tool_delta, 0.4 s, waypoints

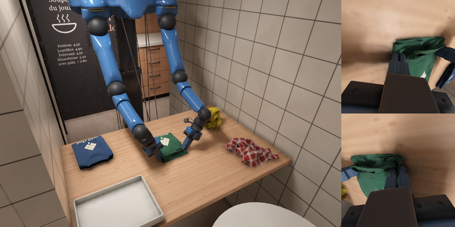R -45 810 879, 41 88 22, -78 47 -42, 8. L 89 810 959, -48 84 -26, -74 -55 -40, 3. Base. Camera 829, 1 52 86, 100 -1 0

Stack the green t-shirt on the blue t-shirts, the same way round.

R500500502500500500501 L499509486517500500539 B500500500
